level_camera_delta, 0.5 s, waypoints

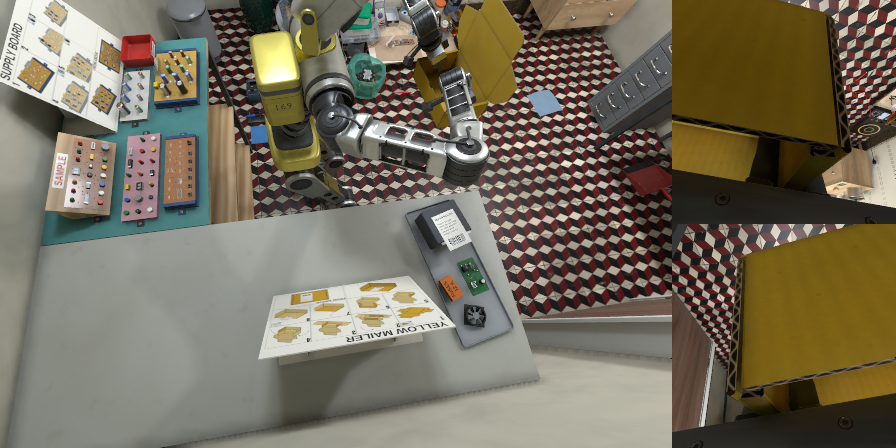R 433 794 635, 51 85 14, -28 0 96, 9. L 377 793 849, 51 84 15, -28 -1 96, 9. Base. Camera 935, 3 95 32, 100 -3 0

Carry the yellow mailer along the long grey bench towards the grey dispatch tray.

R501500500500500499499 L501501500500500501498 B634498479
